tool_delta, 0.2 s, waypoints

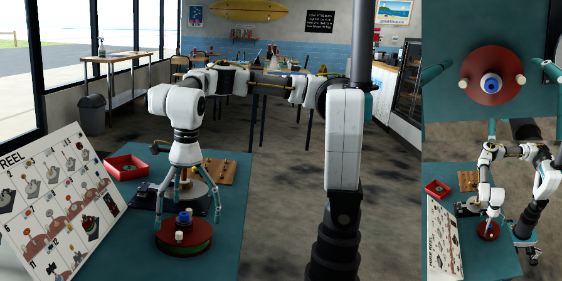R -48 462 841, 0 100 0, 67 0 74, 160, tips 0 -87 199, 75 43 200, -74 43 199. Base. Camera 540, 1 29 96, 100 -5 0

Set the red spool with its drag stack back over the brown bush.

R500500555501500501501t500500500i500500500m500500500 B501500500
